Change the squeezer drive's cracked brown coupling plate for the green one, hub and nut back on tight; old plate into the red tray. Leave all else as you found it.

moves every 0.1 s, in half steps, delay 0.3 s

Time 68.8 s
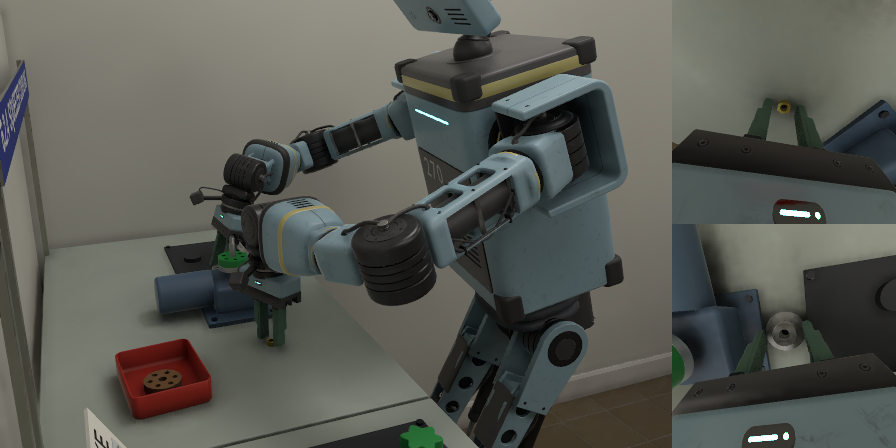C518 R438638583471595486455500590050e490588658 L474644514500600500428500569032e521581453

hold
R500500500500500500460 L500500500500500500480
R500500500500500500460
R500500500500500500460
R500500500500500500464
hold
L500500500500500500495
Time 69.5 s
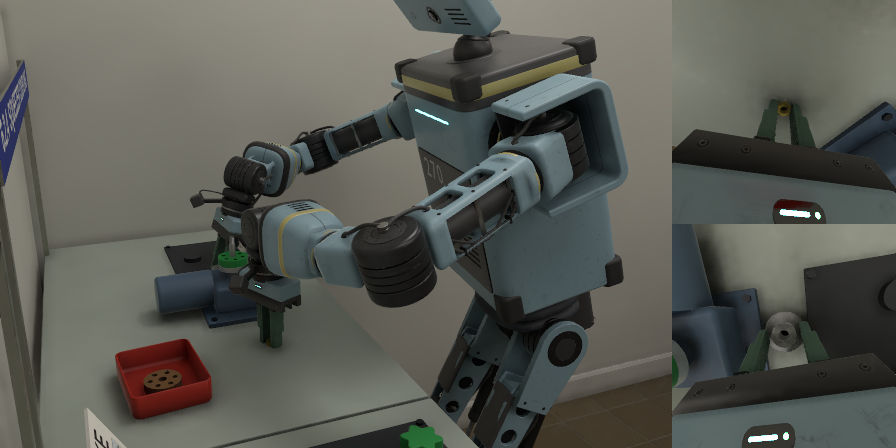C518 R438639583471595486455500590036e490589658 L474645514500600500428500569017e521582453

R500488500
R500468500
R498444499 L500490500
R502426497 L500472500
R504412493 L500456500
R504402489 L500448500
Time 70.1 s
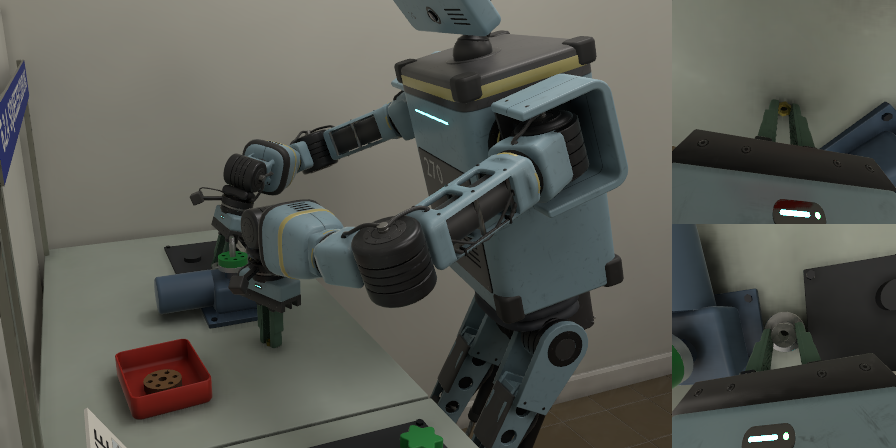C518 R438636583472595486455500590032e490588658 L474645514500600500428500569016e521582453

R507398483 L499448497501494503500
R508396482 L496450495503486506500
R515408467e473454468 L494450494504480509500
R524424447 L492446493505474512500
R533452429 L492442490505470515500
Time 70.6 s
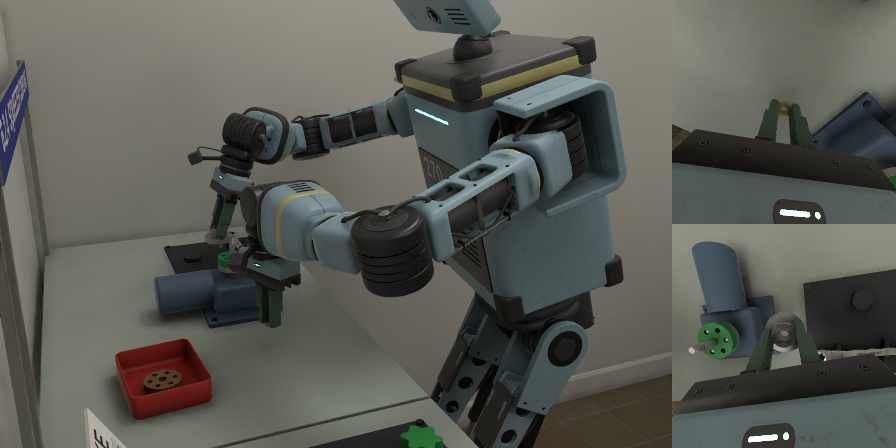C518 R439613580471595486456500590032e485579656 L474634514499600500426499568016e521577452

R536478415 L493442489504470516500
R535500416 L491440488504470516500
R529518436 L490440489507470516500e509474485
R519528460 L491442492507470516500e508474486
R508532482 L491444492505472515500
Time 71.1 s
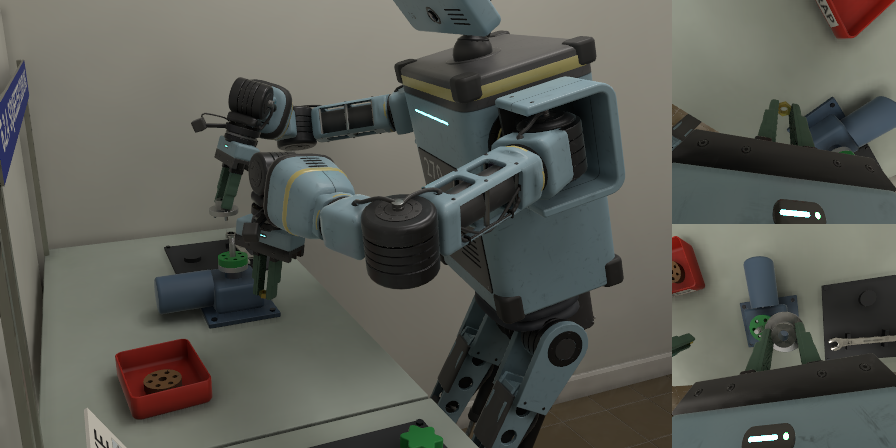C518 R446596565472595486456500590032e478571643 L472619511487599503413487548016e523572447

R503526495500500500500 L493454491503476511500
L494464494502482508500
L498478496501490505500
L499492497501496503500
hold
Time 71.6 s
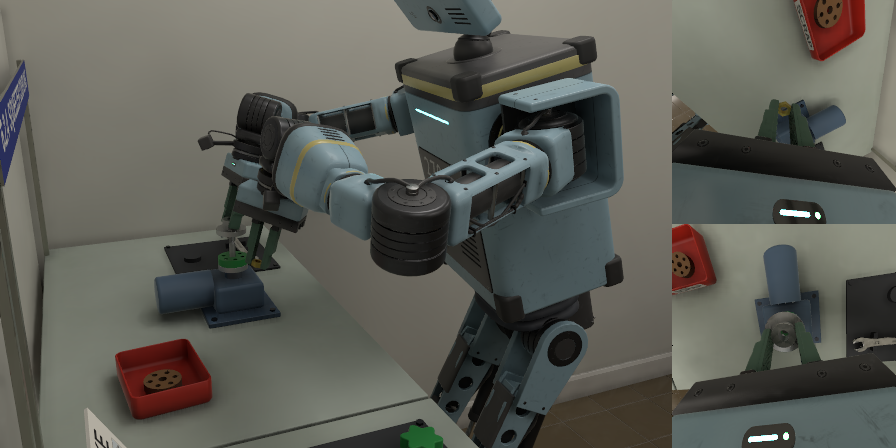C518 R450603555472595486456500590032e478574635 L469605509473596503407473523016e525566443

hold
hold
R500500500
R500502500
R502506501
R502508501
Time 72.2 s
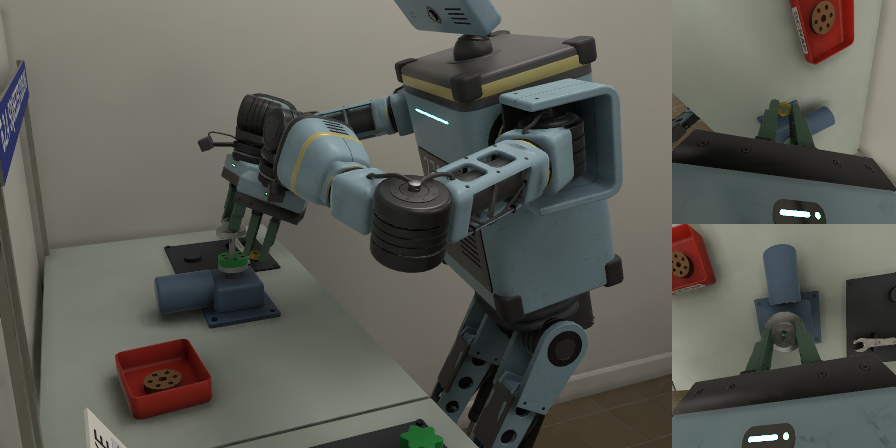C518 R450603555471595486456500590032e478575635 L469602508470595502406470519016e525565443

R500510500
R500510500
R500510500
R503508499
R501508498
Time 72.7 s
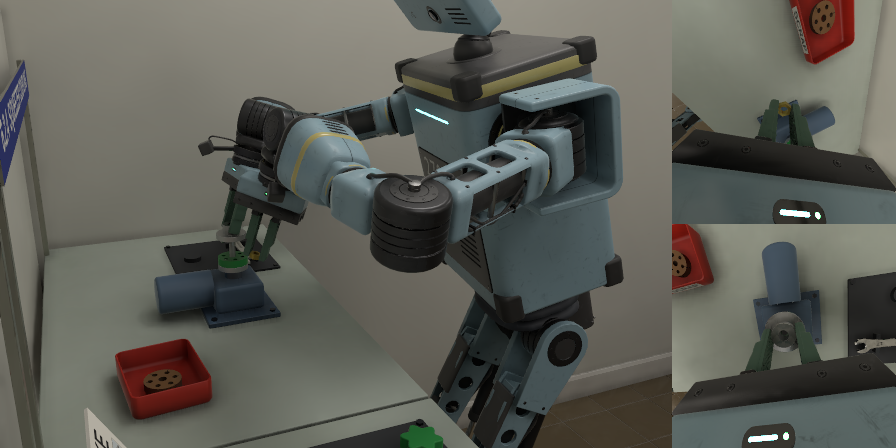C518 R450606555471595486456500590032e478576635 L469602508470595502406471519016e525565443

R500508500
R500510500
R502510501
R500510500
R500508500
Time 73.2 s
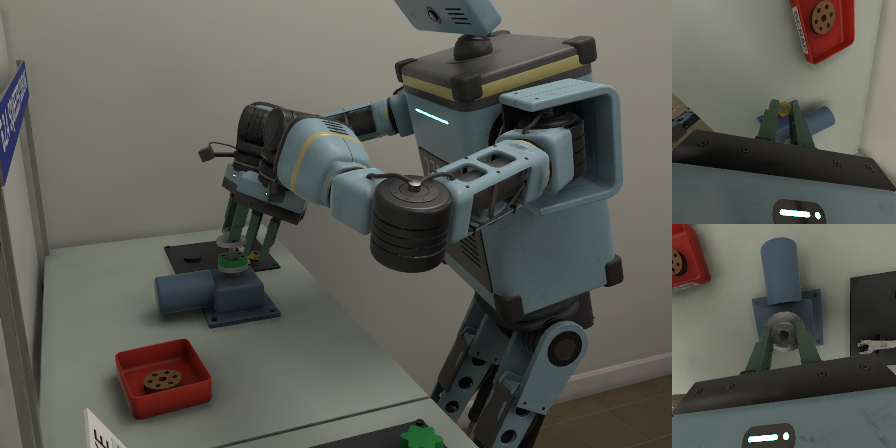C518 R450608555471595486456500590032e478577635 L469602508470595502406471519016e525565443

R500508500
R500508500
R500510500
R500510500
R500510500
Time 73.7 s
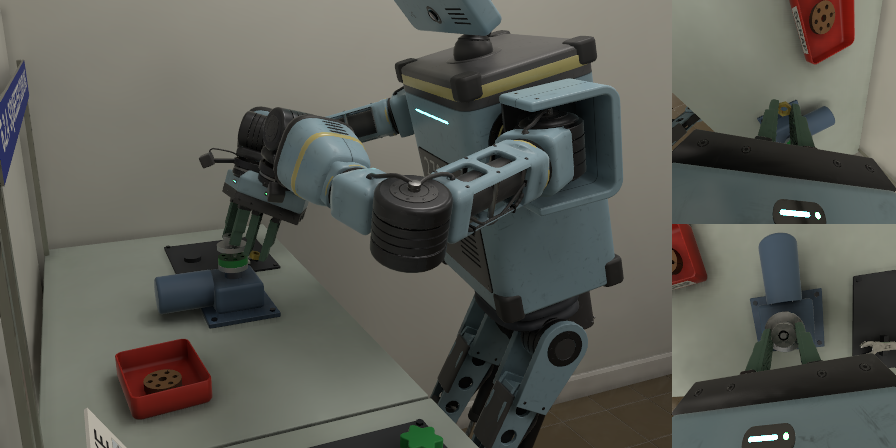C518 R450611555471595486456500590032e479578636 L469602508470595502406471519016e525565443

R500508500
R500508500
R500508500
hold
hold
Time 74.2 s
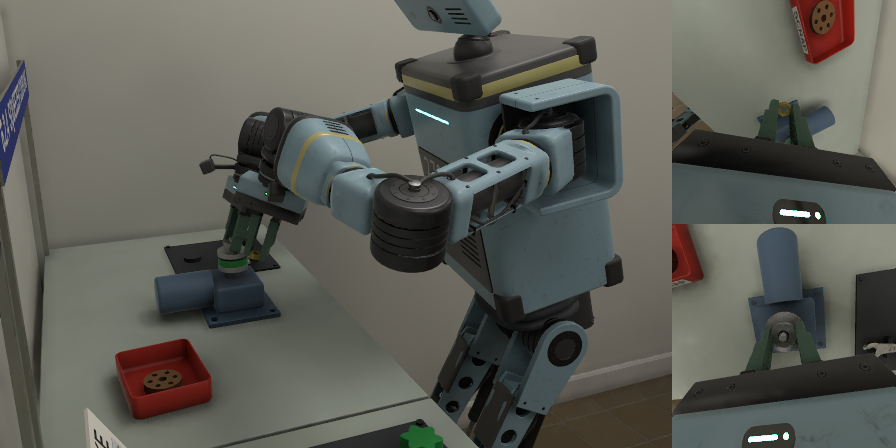C518 R450614555471595486456500590032e479580636 L469602508470595502406471519016e525565443

hold
R500504500500500500517
hold
hold
R499502502
R499490502
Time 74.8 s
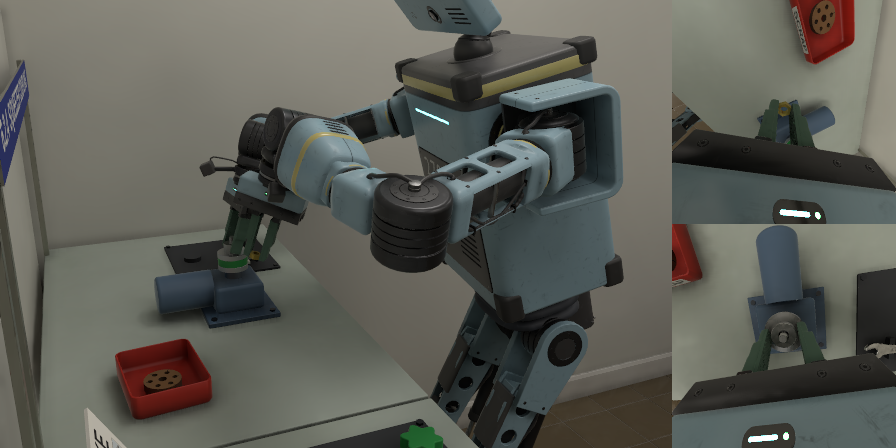C518 R450615555471595486456500590044e480580636 L469602508470595502406471519016e525565443

R499470502
R499452502
R501448505500496500500
R502460513500490500500
R497478524500482500500
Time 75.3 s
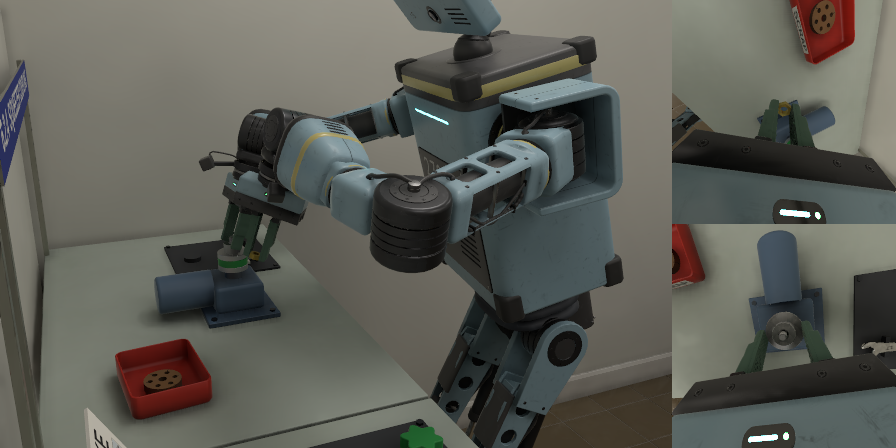C518 R450611555471595486456500590049e479579636 L469602508470596502406471519016e525565443

R498494536500474500500 L497500510501500498500
R497500545500468500500 L489500526500500496500
R497500549500466500500 L480498549499500490500
R497502549501466498500 L474498568498500487500
R497502549500464500500 L470500582499500486500
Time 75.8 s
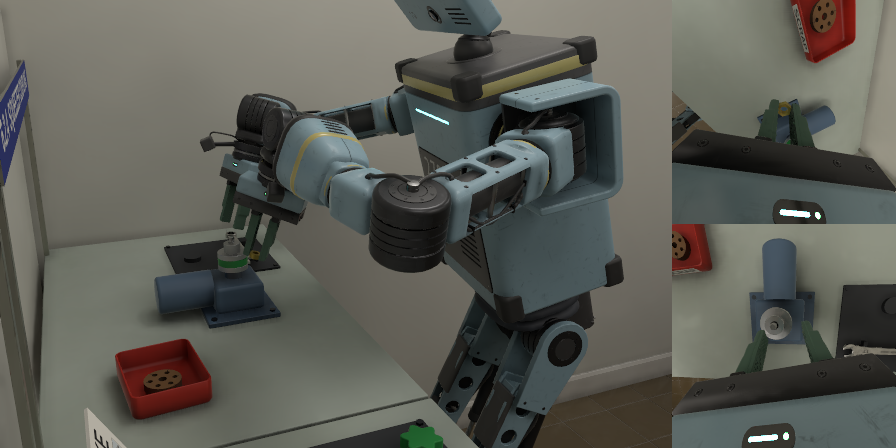C518 R450604561474595482442500582049e479575641 L468602510471596502406471519016e525565444

R497502549500464500500 L467500587499500486500
R498504550500464500500 L467498587500500484500
R498508550500464500500 L466498589500500484500
R498514550500464500500 L466498589499500483500
R497518549500466500500 L468498586499500486500
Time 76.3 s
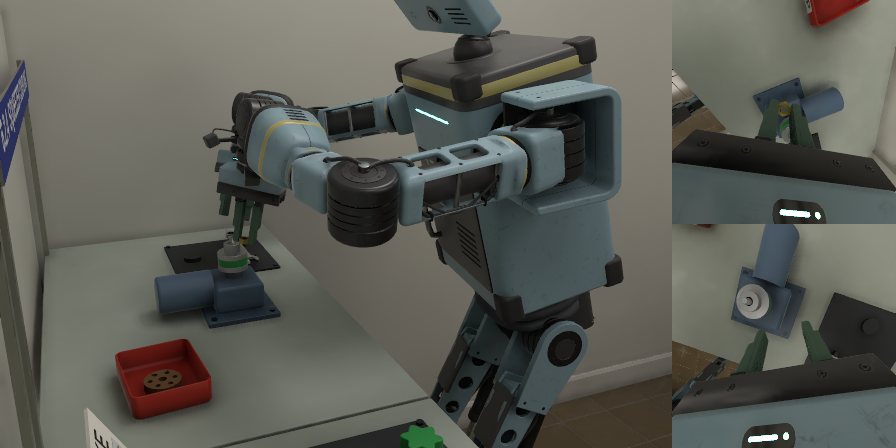C518 R449604574481595475419500559049e484574656 L461602530484599501403484519016e511564462

R497524552503466499500 L472504574500500488500
R498526550502464501500 L479518555499500490500
R498526547500464500500 L487526534
R497528549500464500500 L494530515501498498500
R497526552500464500500 L497522501
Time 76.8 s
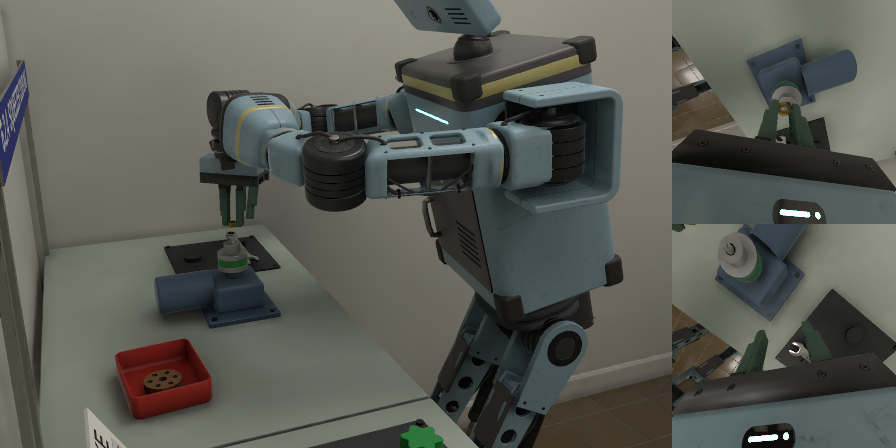C518 R449609588491595471404500529049e490574668 L453602552498600500402498519016e502560490

R498528550500464500500 L499510497
R498526550500464500500 L500502500
R497528552500464500500
R497526552502466501500 L500500500
R498526550502466501500
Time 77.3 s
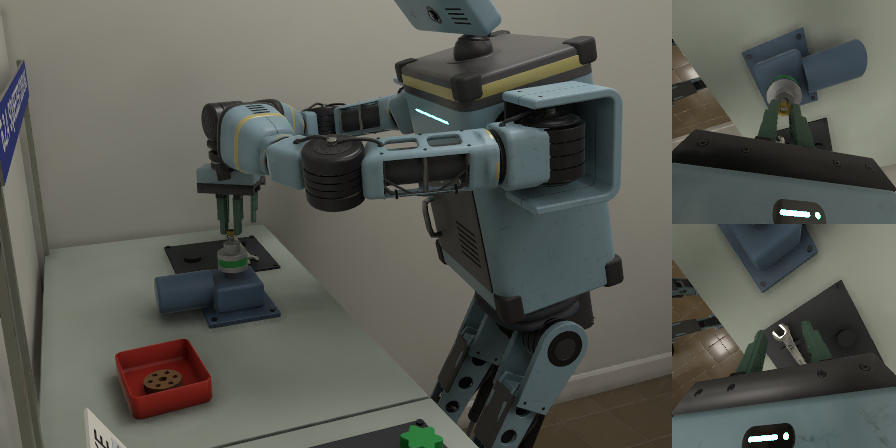C518 R449617601501595469400500496049e497575676 L452607554500600500402500518016e502562496

R499522541500472500500
R499516530500478500500
R499510518500486500500
hold
hold
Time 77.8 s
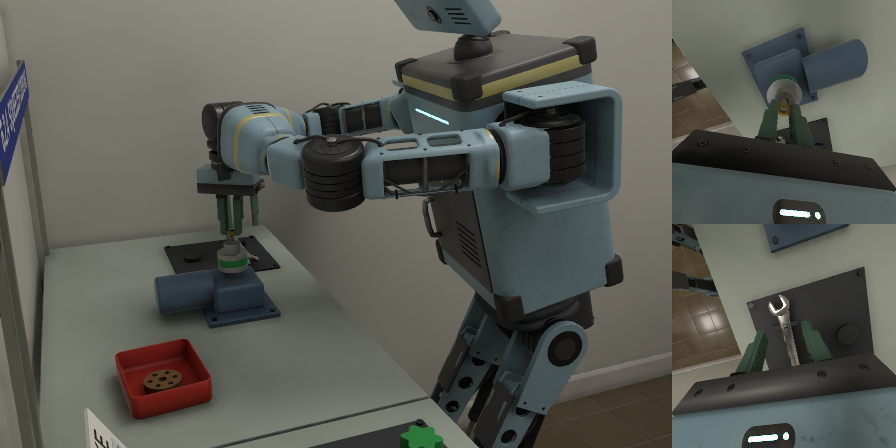C518 R448623614510595471405500467049e501575681 L452608555500600500402500518016e502562496

R500500500
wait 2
L501502498
L501504498
L500506500
L500506500
L500508500
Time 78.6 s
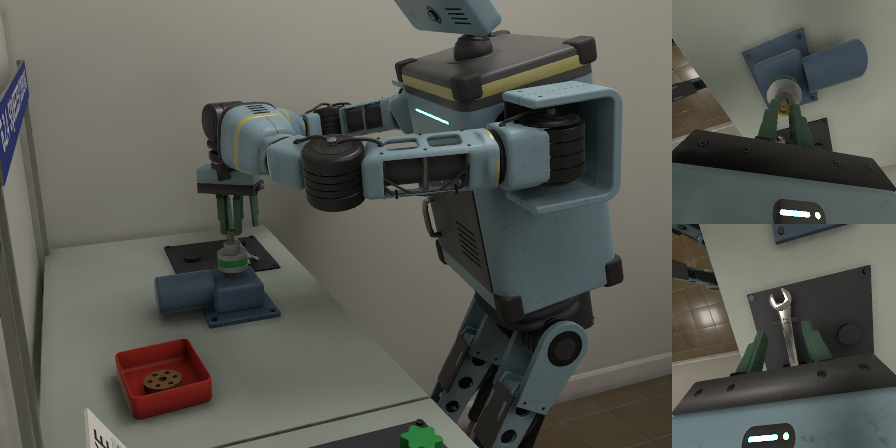C518 R448624616511595472407500463049e501575681 L452608554500600500402500518016e502562496

L500508500
L500508500
L500506500
L500506500
L500506500
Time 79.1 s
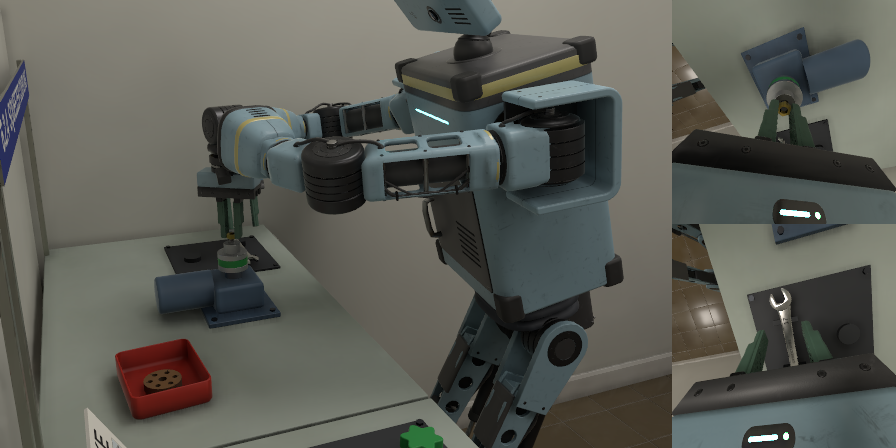C518 R448624616511595472407500463049e501575681 L452609554500600500402500518016e502563496

L500504500
hold
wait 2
L500504500500508500500
L500504500500544500500
L500504500500582500500
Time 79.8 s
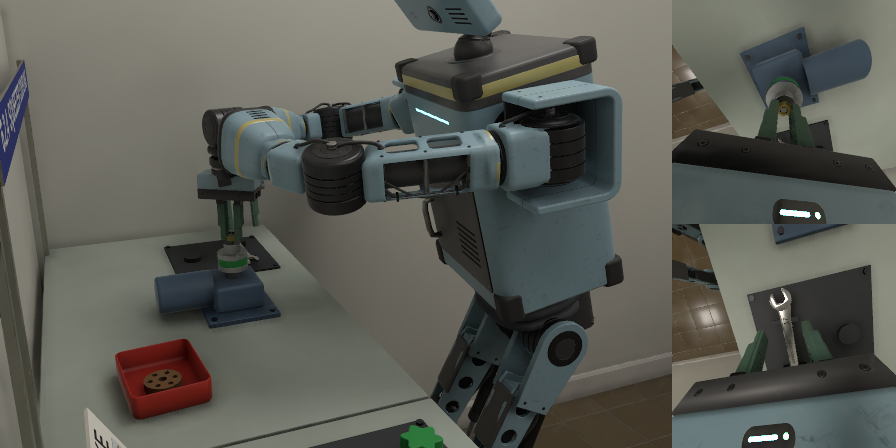C518 R448624616511595472407500463049e501575681 L452610554500600500402500518016e502564496

L500504500500600500500
L500504500500604500500
L500504500500604500500
L500504500500604500500
L500504500500604500500
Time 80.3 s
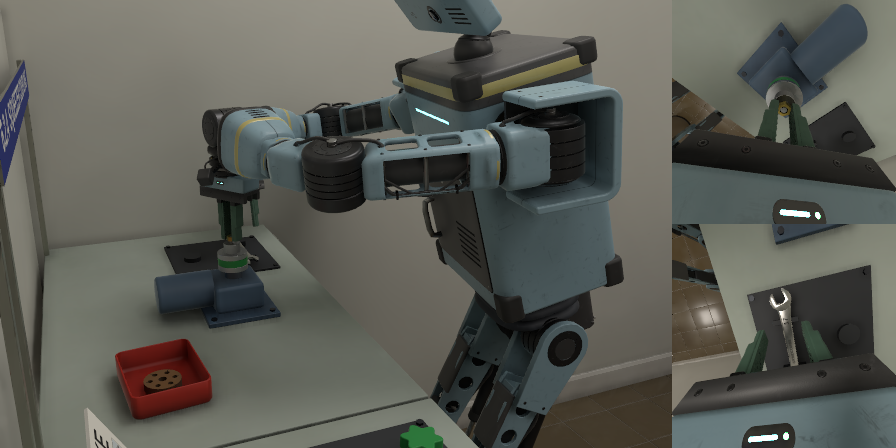C518 R448624616511595472407500463049e501575681 L452610554500600500422500563016e502562496

L500504500500606500500
L500504500500606500500
L500504500500604500500
L500504500500604500500
L500504500500604500500
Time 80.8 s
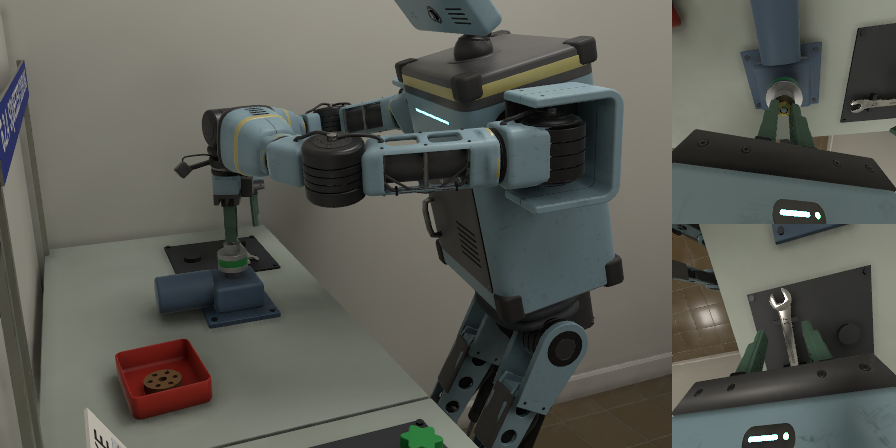C518 R448624616511595472407500463049e501575681 L452610554500600500506500600016e502560496

L500502500500604500500
L500502500500604500500
L500502500500606500500
L500502500500604500500
L500502500500604500500
